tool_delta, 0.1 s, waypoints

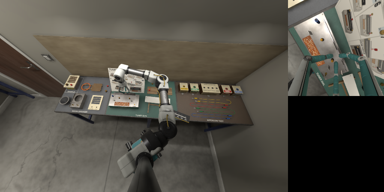R -203 917 529, 2 100 1, 84 -2 55, 24, tips 0 -18 199, 16 9 200, -16 9 199. Base. Head -35 62. Camera 1080, 0 89 46, 100 0 0

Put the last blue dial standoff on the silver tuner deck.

R467586502504498502499t500500500i499500500m500500500 B500500500 E501500
